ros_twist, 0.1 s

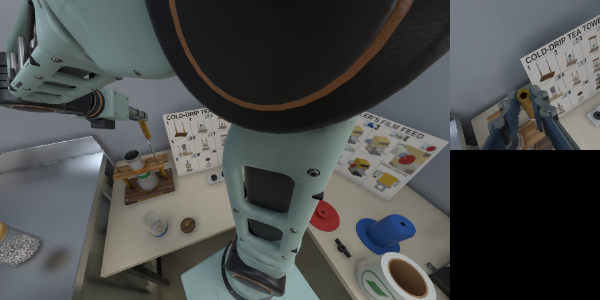R 508 126 375, 63 -37 -68, -50 -87 1, 19. Base. Camera -9 96 669, 61 -34 -71, -48 -88 0

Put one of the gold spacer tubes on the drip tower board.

twist: {linear: {x: 0.003, y: 0.013, z: -0.009}, angular: {x: 0.00, y: 0.00, z: 0.00}}
gripper: {position: 0.009}
cmd_vel: {linear: {x: 0.000, y: 0.000}, angular: {z: 0.00}}
